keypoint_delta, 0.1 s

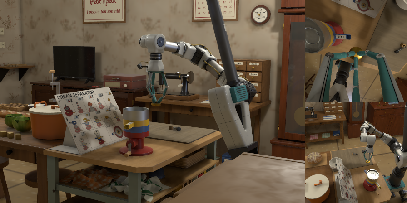R 18 304 2099, 1 100 1, 68 -1 74, 8, tips 0 -10 198, 8 6 199, -11 6 199. Base. Camera 526, 0 14 99, 100 -1 0

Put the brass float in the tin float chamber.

R464486442502500503496500496t500514495i480488491m523490490 B500500500
